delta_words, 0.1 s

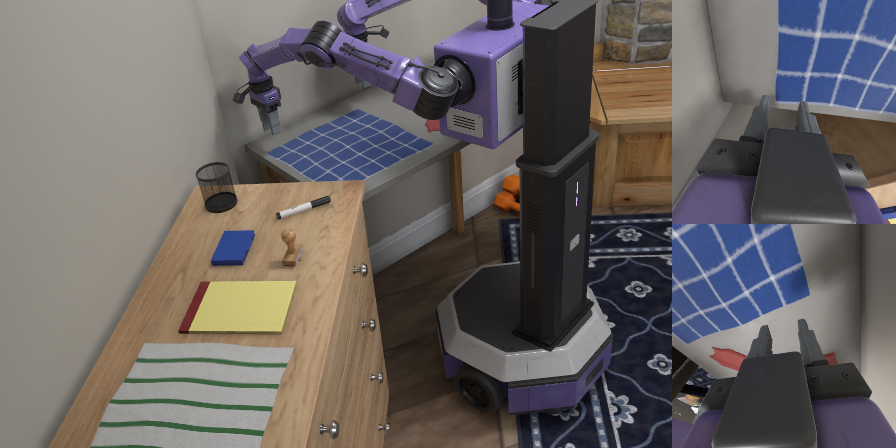R -43 910 2050, 3 100 -3, -42 4 91, 39. L -324 946 1885, 3 100 -3, 58 -4 -81, 39. Base. Camera 1093, -8 57 82, 99 14 0

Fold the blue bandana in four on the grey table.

R left 33 down 27 away 13 ccw 11 tipleft 1 L right 0 tipaway 0 B500500500
